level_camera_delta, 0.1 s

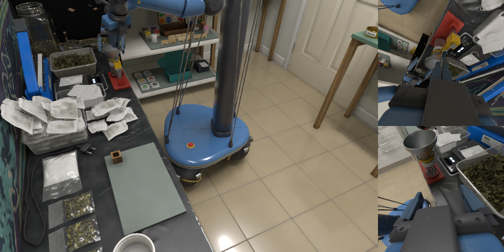R -362 523 1125, 8 53 -84, -100 -1 -9, 94. L -290 413 958, -31 90 29, -70 -1 -71, 6. Base. Camera 595, 0 66 75, 100 -1 0

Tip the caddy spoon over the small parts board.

R500500500 L515498495490504501494 B500500500
